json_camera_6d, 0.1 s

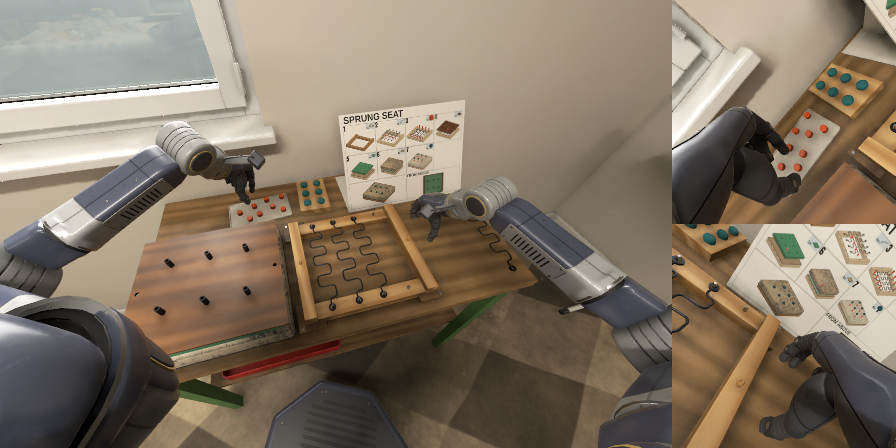R 243 4 685, 0 64 77, -25 -74 62, 72, tips 15 3 125, 24 90 126, 6 90 125, -10 42 64, -22 39 59. L -227 -78 641, 0 64 77, -6 76 -64, 14, tips 15 -26 124, 15 -67 125, 6 -44 75, -10 -40 66, -21 -39 59. Base. Head 11 50. Camera 612, 0 -64 -77
{"right": {"position": [0.243, 0.004, 0.685], "rotation": [-0.968, 0.191, -0.161, -0.250, -0.742, 0.623], "gripper": 0.072, "thumb": [0.015, 0.003, 0.125], "index": [0.024, 0.090, 0.126], "middle": [0.006, 0.090, 0.125], "ring": [-0.010, 0.042, 0.064], "little": [-0.022, 0.039, 0.059]}, "left": {"position": [-0.227, -0.078, 0.641], "rotation": [0.998, 0.041, -0.038, -0.056, 0.765, -0.642], "gripper": 0.014, "thumb": [0.015, -0.026, 0.124], "index": [0.015, -0.067, 0.125], "middle": [0.006, -0.044, 0.075], "ring": [-0.010, -0.040, 0.066], "little": [-0.021, -0.039, 0.059]}, "base": [0.000, 0.000, 0.000], "head": [0.196, 0.870]}

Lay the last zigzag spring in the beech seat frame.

{"right": {"position": [0.294, -0.004, 0.693], "rotation": [-0.969, 0.191, -0.160, -0.249, -0.742, 0.623], "gripper": 0.072, "thumb": [0.015, 0.003, 0.125], "index": [0.024, 0.091, 0.126], "middle": [0.006, 0.090, 0.125], "ring": [-0.010, 0.042, 0.065], "little": [-0.021, 0.039, 0.059]}, "left": {"position": [-0.226, -0.078, 0.641], "rotation": [0.998, 0.042, -0.038, -0.056, 0.764, -0.642], "gripper": 0.015, "thumb": [0.015, -0.026, 0.125], "index": [0.015, -0.067, 0.125], "middle": [0.006, -0.044, 0.075], "ring": [-0.010, -0.040, 0.067], "little": [-0.021, -0.039, 0.059]}, "base": [0.000, 0.000, 0.000], "head": [0.195, 0.870]}
